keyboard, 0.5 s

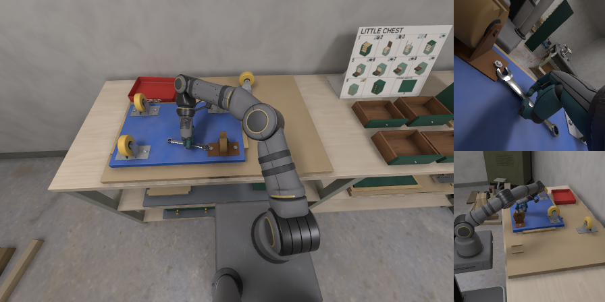R -139 539 368, -1 99 -12, -11 -12 -99, 3, tips 16 26 91, 15 47 92, 5 37 53. Base. Camera 591, 0 84 54, 100 0 0

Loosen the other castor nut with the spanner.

> d5 r1 s3 q1 x3
